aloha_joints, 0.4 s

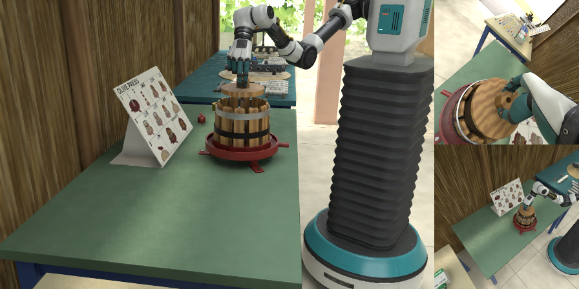R joints 53 13 76 28 -94 -26, 642 -279 271, 2 -2 -100, 88 48 1, 34, tips 15 22 124, 23 70 125, 6 71 126, -10 43 56, -22 41 51. Torso joints 368. Base. Camera 1734 495 560, -72 -59 -36, -63 78 0
[0.922, 0.222, 1.328, 0.490, -1.644, -0.459, 0.35, 0.015, 0.022, 0.124, 0.023, 0.070, 0.125, 0.006, 0.071, 0.126, -0.010, 0.043, 0.056, -0.022, 0.041, 0.051, 0.368, 0.000, 0.000, 0.000]

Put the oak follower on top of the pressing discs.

[0.862, 0.220, 1.310, 0.491, -1.569, -0.484, 0.19, 0.018, 0.050, 0.115, 0.022, 0.056, 0.121, 0.006, 0.056, 0.120, -0.011, 0.043, 0.055, -0.021, 0.041, 0.051, 0.368, 0.000, 0.000, 0.000]
